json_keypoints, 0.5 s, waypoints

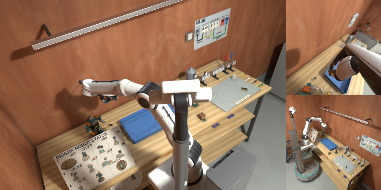R 713 108 316, 25 5 -97, 21 -98 0, 1, tips 23 48 177, 23 77 179, 9 64 89, -15 61 79, -32 59 72. Base. Camera -351 433 1251, 66 -37 -65, -58 -81 -12
{"arm": {"points": [683.0, 101.5, 431.7, 710.7, 118.4, 315.7, 715.1, 97.4, 315.7], "thumb": [22.5, 47.6, 176.8], "index": [23.0, 76.9, 178.5], "middle": [9.3, 63.8, 88.8], "ring": [-14.7, 60.9, 78.8], "little": [-31.6, 59.4, 71.7]}, "base": [0.0, 0.0, 0.000]}

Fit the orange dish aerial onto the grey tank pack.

{"arm": {"points": [733.5, 224.7, 390.2, 760.5, 245.1, 274.7, 766.9, 226.2, 274.5], "thumb": [24.9, 65.8, 171.6], "index": [26.0, 58.2, 171.5], "middle": [9.2, 63.7, 89.4], "ring": [-14.2, 60.6, 79.1], "little": [-30.6, 59.3, 72.1]}, "base": [0.0, -0.1, 0.000]}
